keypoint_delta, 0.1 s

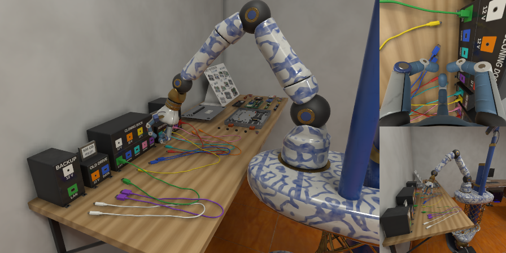R -144 390 941, -44 90 5, -47 -28 84, 17, tips 0 -17 132, 15 8 132, -14 8 133. Base. Camera 494, -1 34 94, 100 4 0

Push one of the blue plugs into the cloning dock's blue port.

R512512529516504487511510475t500500500i500500500m500500500 B500500500
